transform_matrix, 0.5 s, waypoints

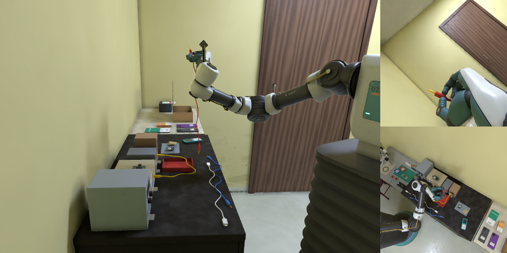R 338 -662 511, 32 -94 12, -92 -28 26, 0, tips 18 35 106, 19 55 108, 7 45 66, -10 42 58, -21 41 53. Base. Camera 832 393 538, -41 -86 -30, -91 42 1
matrix: 0.213 -0.923 0.322 0.338 0.193 -0.283 -0.939 -0.662 0.958 0.262 0.118 0.511; gripper: 0.000; thumb: 0.018 0.035 0.106; index: 0.019 0.055 0.108; middle: 0.007 0.045 0.066; ring: -0.010 0.042 0.058; little: -0.021 0.041 0.053
base: 0.000 0.000 0.000

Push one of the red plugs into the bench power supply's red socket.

matrix: 0.213 -0.923 0.321 0.339 0.191 -0.283 -0.940 -0.662 0.958 0.262 0.116 0.510; thumb: 0.018 0.038 0.105; index: 0.020 0.052 0.106
base: 0.071 0.109 -0.144
